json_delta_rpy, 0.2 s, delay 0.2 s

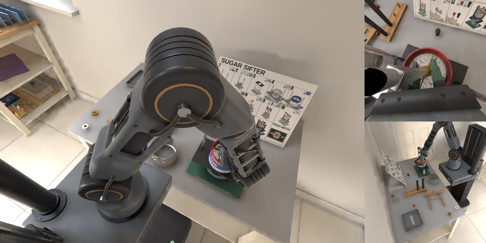R 347 -234 171, 62 35 -71, 49 -87 0, 26. Base. Camera -36 -217 741, 57 25 -78, 45 -89 5

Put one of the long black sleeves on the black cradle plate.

{"arm": {"position": {"x": -3.2, "y": -1.8, "z": 3.5}, "grip": 0.43}}
